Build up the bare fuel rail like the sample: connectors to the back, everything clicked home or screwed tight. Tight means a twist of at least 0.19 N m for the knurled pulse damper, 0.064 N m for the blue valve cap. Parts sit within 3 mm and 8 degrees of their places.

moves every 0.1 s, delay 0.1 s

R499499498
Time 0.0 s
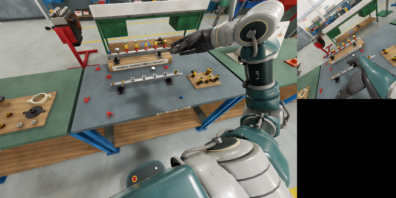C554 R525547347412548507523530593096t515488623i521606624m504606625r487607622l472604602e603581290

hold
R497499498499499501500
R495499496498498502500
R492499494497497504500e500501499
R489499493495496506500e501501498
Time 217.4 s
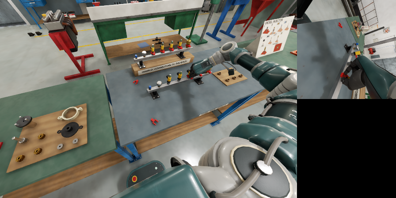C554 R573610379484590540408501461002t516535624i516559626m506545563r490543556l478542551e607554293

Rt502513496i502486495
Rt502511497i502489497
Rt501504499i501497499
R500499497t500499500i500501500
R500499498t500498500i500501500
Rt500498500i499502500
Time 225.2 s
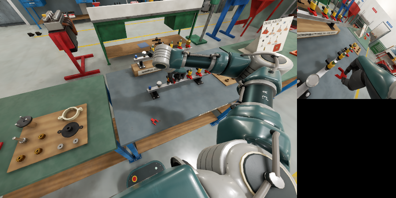C554 R538602357510599490585496553002t515535624i516558625m507545563r490543556l478542551e586548315

R503528502492517500500e485492510
R500517503496511500500e489493507
R499509502498505500500t501512496i502488496e493494504
R499503501t501508498i501492498e496495502
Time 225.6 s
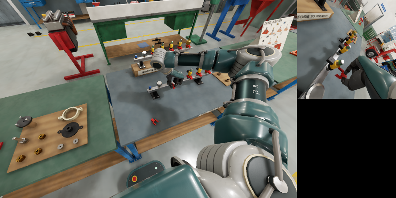C554 R538611358508598480593500537002t515535624i516558626m507545563r490543556l478542551e581545319

R499500500t501506498i501494498m500500501e497494501
R499499500i501493498r500500501l501500501e497494501
hold
R499499500m500500501
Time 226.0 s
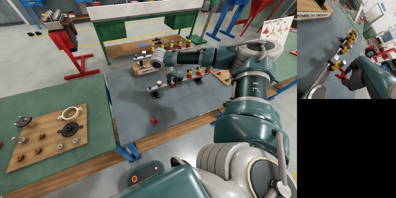C554 R538611359508598480593500537003t515534624i516559626m507545564r490543557l479542552e580542319

R499500500
hold
hold
hold
R498499499501501499500
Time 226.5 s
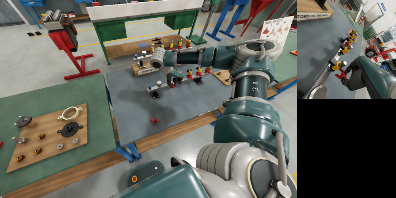C554 R538611359508598480593500537003t515534624i516559626m507545564r490543557l479542552e580542319

R497499501502501498500e494495503
R496500504503501498500e492494504
R495499506e492495504
R495499507501500499500e492496504
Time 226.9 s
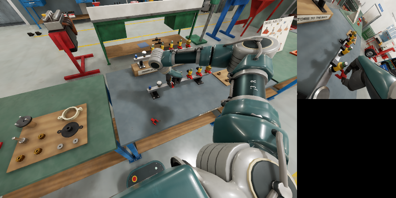C554 R537612361510598483593497535003t515534624i516559626m507545564r490543557l479542552e577541321

R496499508
R496499509
R495499509
R495499509
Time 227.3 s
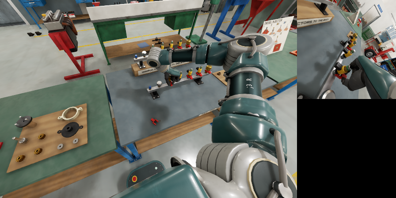C554 R535612365510598483593496536003t515534624i516559626m507545564r490543557l479542552e573540322

R495499508501500500500
R496499508t503508498i502491497
R496499508t505510498i502489497
R496499508t506511497i502488496m500500499r500500499l500500499
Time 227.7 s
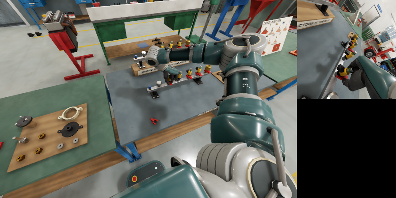C554 R534612368510598483593496535003t512534624i516559626m507545564r490543557l479542552e571541325

R497499506t504513496i502487495
R499499501t504514496i502485495
R501499496i503485494m500500499r500501499
R501499494
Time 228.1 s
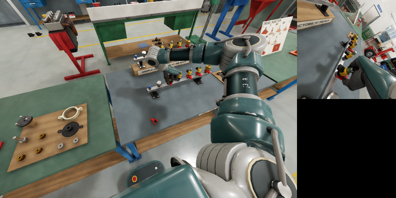C554 R534612367510598484593496535002t513535624i516559626m507545563r490543556l478542551e572541323

R501499493
R500499494
hold
hold
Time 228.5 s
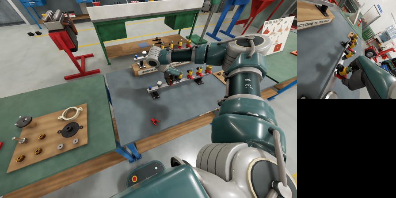C554 R535612365510598484593496536002t515535624i517559626m507545563r490543556l478542551e574541322

Rt500507498i501492498
R500499497t499500500i499500500
R500500498t500499500i500501500
R500499498t500498500i500501500
R500497497t500498500i500502500
R500493495500498500500t500498500i500503500
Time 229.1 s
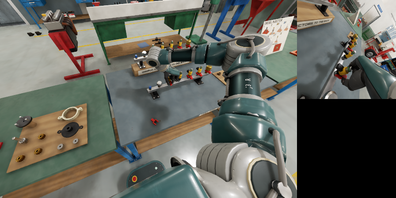C554 R535611366510598484593496536005t515533625i517561626m507545563r490543556l478542551e574541322

R499488492501491500500t500492500i499508500m500500503r500498503l501498502
R498484490503484500500t500487500i499512500m500499504r500499503l501497503e515490490
R495483489505475501500t500487500i499513500m500500506r500498506l500498505e521490486
R492485488506468501500m500500506r500500504e526495483
